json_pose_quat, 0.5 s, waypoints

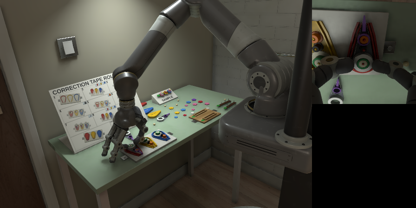R 494 250 26, 0 5 -100, 14 99 5, 28, tips 0 -28 158, 30 103 172, 0 23 160, -30 103 172. Base. Camera -177 801 569, 63 -67 -39, -75 -66 -7
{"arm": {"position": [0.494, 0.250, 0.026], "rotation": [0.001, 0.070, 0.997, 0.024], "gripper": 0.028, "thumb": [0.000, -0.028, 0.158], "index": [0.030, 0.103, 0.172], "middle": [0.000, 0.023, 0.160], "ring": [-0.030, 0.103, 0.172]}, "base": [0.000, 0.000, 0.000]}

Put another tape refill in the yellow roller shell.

{"arm": {"position": [0.500, 0.247, 0.039], "rotation": [0.003, 0.070, 0.997, 0.027], "gripper": 0.038, "thumb": [0.000, -0.032, 0.158], "index": [0.030, 0.120, 0.161], "middle": [0.000, 0.030, 0.160], "ring": [-0.030, 0.120, 0.161]}}
